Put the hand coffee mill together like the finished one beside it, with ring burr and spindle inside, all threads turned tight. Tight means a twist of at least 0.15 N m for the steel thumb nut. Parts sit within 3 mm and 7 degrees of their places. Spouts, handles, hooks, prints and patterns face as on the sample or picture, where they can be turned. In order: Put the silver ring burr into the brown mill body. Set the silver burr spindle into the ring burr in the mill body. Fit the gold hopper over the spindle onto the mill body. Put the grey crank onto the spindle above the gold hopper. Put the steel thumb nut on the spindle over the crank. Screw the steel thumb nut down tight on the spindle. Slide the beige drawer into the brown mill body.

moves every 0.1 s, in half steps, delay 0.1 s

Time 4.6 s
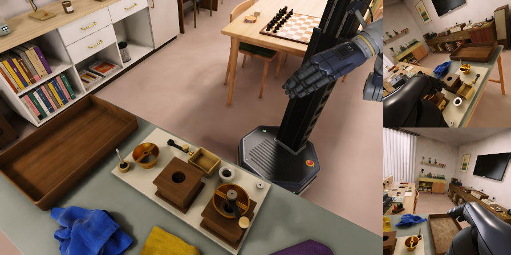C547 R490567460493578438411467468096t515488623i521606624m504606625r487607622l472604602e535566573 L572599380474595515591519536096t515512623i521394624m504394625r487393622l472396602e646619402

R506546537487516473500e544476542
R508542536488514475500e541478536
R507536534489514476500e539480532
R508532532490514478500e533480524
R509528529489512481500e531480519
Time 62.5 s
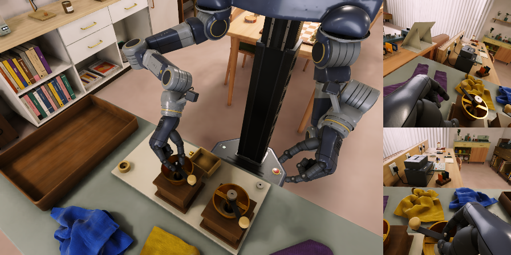C547 R484640347533583455418501442006t516531624i516560625m507545562r490542556l478542551e447611449 L553624331423564498498500600024t515480625i515426625m507457574r490460566l478460559e608663387

R502498504500534500500
R502500504500530500500e514494465
R502500504500526500500
R502500504501520502500
R503500503501512502500
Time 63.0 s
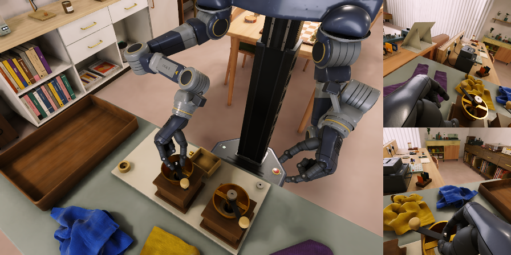C547 R484640347519583448406501467006t516531624i516560625m507545562r490542556l478542551e450611441 L553624331423564498498500600024t515480625i515426625m507457574r490460566l478460559e608663387

R501500502
hold
hold
hold
R501498502t501510497i502491497
R501494502t499500500i500499500
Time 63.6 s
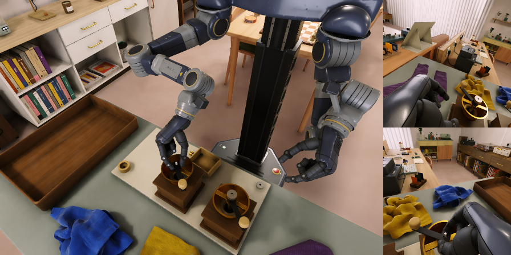C547 R484640347517584448405500470006t516531624i516560625m507545562r490542556l478542551e451611440 L553624331423564498498500600024t515480625i515426625m507457574r490460566l478460559e608663387

R500486504t500498500i500501500
R498476510t500497500i499502500
R496458515t501497500i500503500
R498446519t500497500i500506500m500500502r500499502l500499501e491472504
R497452517m500497504r500497503l501498505e491470504
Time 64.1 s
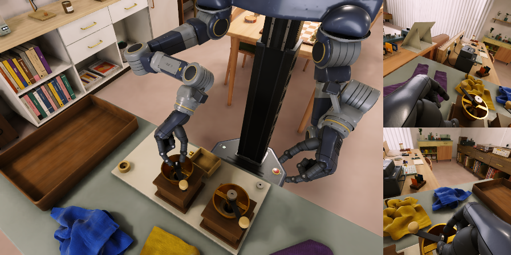C547 R483633349517584448405500470012t516527624i515563625m507545562r490542556l478542551e449607440 L553624331423564498498500600024t515480625i515426625m507457574r490460566l478460559e608663387

R499466512m499499506r500498506l500499504
Rm499500506r500499504l500499503
R501494502m500500506r500500503l500499504
Rm500500505r500500502l501499504
Rm500499503r500500502
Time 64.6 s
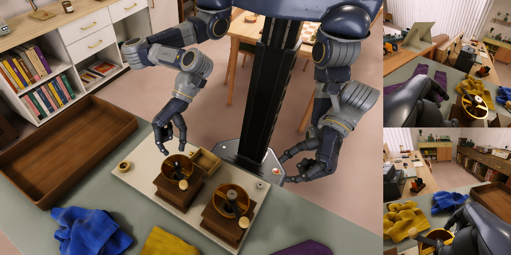C547 R483627350517584448405501470015t516526624i515568625m506543571r490540562l478539557e449605441 L553624331423564498498500600024t515480625i515426625m507457574r490460566l478460559e608663387

Rm500500501r500500502
Rt499496501i500506501m500500505
Rt499485502i501518502m499505523r500500502
Rt499472501i504528501m497528544
Rt500468498i506526498m498548544
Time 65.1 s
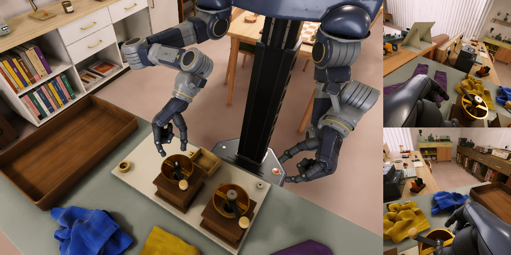C547 R483627350517584448405500470042t515511626i517587628m505549600r490540566l479539559e449605441 L553624331423564498498500600024t515480625i515426625m507457574r490460566l478460559e608663387

Rt501477496i506519496m499555525l500500501
Ri505510497m503534506
Rt500496499m502518500
hold
hold
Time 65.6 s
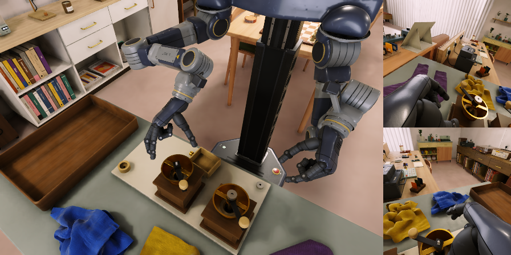C547 R483627350517584448405501470096t515488623i524605624m506606625r490540566l479539560e449605441 L553624331423564498498500600024t515480625i515426625m507457574r490460566l478460559e608663387

hold
R505498502500496500500t500505502i500491502m501495500 L496496500500502500500t500498500i500501500
R512494501503492501500t500511502i500483502m501488500 L488494497500506500500t500493499i500505499m500500499
R522494501505484502500t500512501i500485501m500489500 L480494494500508500500t500497500i500503500m499500500
R535496499508476503500t500511500i500490500m500489500 L473492490500512500500t500495499i500505499
R545504497509470505500i500490500m500488500 L465490487500514500500t500501500i500500501
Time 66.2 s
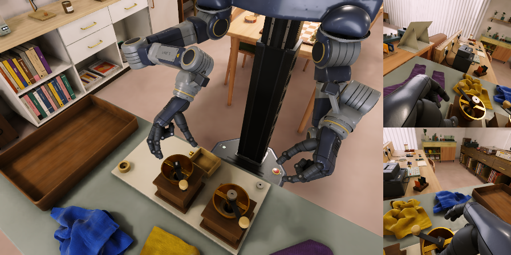C547 R486626350520585452408501462079t515498625i524589626m506595626r490540566l479539560e449604440 L550623330424564502502500600018t515476624i515429625m506457574r490460566l478460559e608661383

R549512497509466505500i500489500m500488500e503494492 L460490485500516500500
R552518498510464507500t500503499i500490500m500488500 L453488484500520500500i500499500
R550518499510464507500t500510500i500490500m500488500 L449486484500522500500
R550520499508466507500t500511500i500494500m500489500 L447488485498524501500
R550522499508466507500t500509500i500496500m500494500 L447490485498524501500
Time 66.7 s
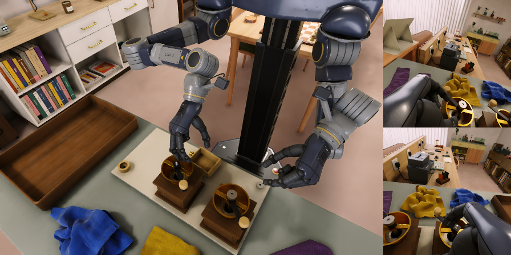C547 R498630350528590466422500437054t515507625i524575626m506578626r490540566l479539560e450603437 L539620326425565514519500598019t515477624i515429625m506457574r490460566l478460559e606656374

R550524499508466507500t500510500m500497500e511496482 L449490486500522500500
R552524498506466508500t500501499i500498499m500498499 L450492488499522498500
R550524499504466509500t500507499i499495499m500495499r500501498l500500498 L451494490497524499500
R550526499505464511500t500502500i500499500m500499500r500501500l501500500 L450498492500524500500
R548526500505466511500t500509499i499497499m500497499r500500499l500500499 L453500493500522500500
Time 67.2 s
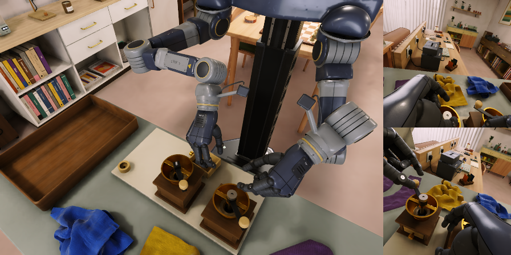C547 R514638349528594483449500414033t515520624i524568625m506568625r490540565l479539559e454603431 L523619322432565532543500590019t515477624i515429625m506457574r490460566l478460559e600648364

R548528500504466509500t500502500i500503500m500503500r500500501l500500501 L454500495498522501500
R548528500502466510500e515500480 L454502497498522501500
R548528500503466512500 L455506499500522500500
R548526500503466512500 L457510502499522498500
R548530500501466511500 L460510503498522501500e483476482
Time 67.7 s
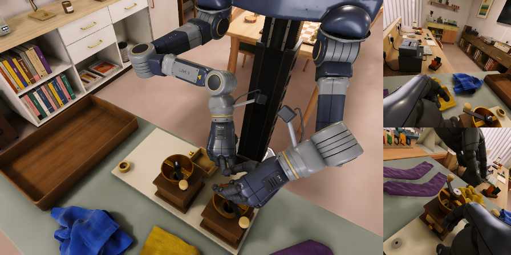C547 R527646349521598496480500402032t515523624i523571625m506571625r490541566l479539560e459604425 L511620321440566546561500579019t515477624i515429625m506457574r490460566l478460559e594642359

R548530500499466512500 L459512506498522501500
R548530500499466512500 L459514506500524500500
R547530500499466512500 L460514508500524500500
R545534501498466510500e523502478 L462516509499522498500
R545536501498466510500 L465516510497520499500
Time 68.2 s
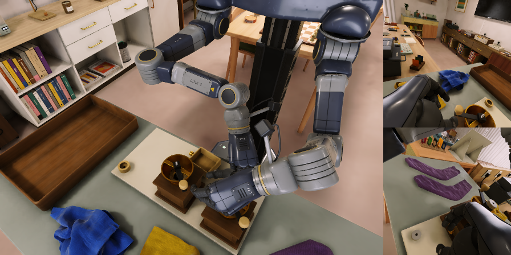C547 R539655348511599501513500401033t515523624i524571625m506571625r490541566l479539560e465605418 L500624323452566558577500563019t515477624i515429625m506457574r490460566l478460559e588636355

R542534500496466511500 L469514510498518501500
R537534503496468511500 L475512507500514500500
R528534503497472508500 L479508507500512500500
R519526502496480506500 L485508507500510500500
R511516504497488503500 L489504505498506501500
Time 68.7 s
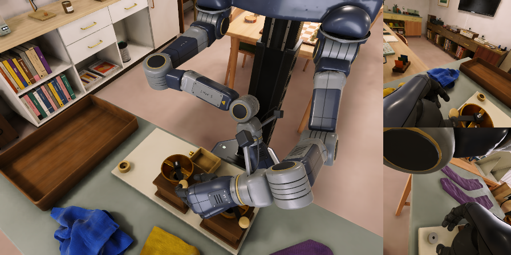C547 R549665348501600501541500409033t515523624i524571625m506571625r490541566l479539560e471608414 L493628325462566564586500551019t515477624i515429625m506457574r490460566l478460559e582631354

R503506503
L499500503
hold
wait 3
L500498504
L498498505
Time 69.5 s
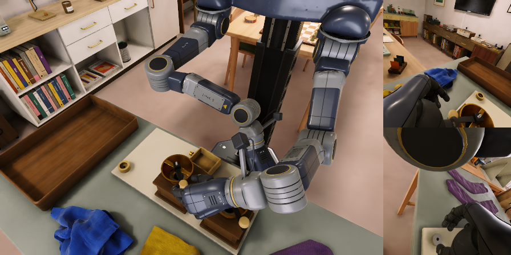C547 R549666348500600500544500410033t515523624i524571625m506571625r490541566l479539560e471608414 L492628325463567565587501549019t515477624i515429625m506457574r490460566l478460559e582631354

hold
hold
hold
R499506503 L498506505500502500500
R500514504 L496516511
R500524504500498500500e501508502 L493528514501500497500
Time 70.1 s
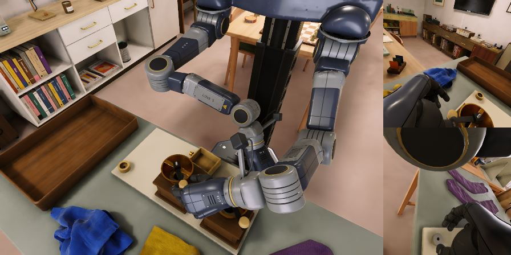C547 R549668348500600500544500410033t515523624i524571625m506571625r490541566l479539560e471609414 L491630326463567565587500549019t515477624i515429625m506457574r490460566l478460559e581632355

R501528506 L492534515
R503524505 L492528515
R501518502 L495522513
hold
R499502503
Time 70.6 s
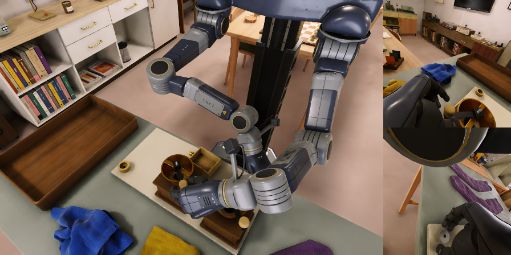C547 R549673348500600500545500411033t515523624i524571625m506571625r490541566l479539560e472611415 L489637329464567565587499549019t515477624i515429625m506457574r490460566l478460559e581635357

L501498502
hold
Rt500504500i500497500m500497500
R502500504t500511500i500489500m500489500
Rt500511500i500489500m500489500
Rt500502500i500499500m500499500
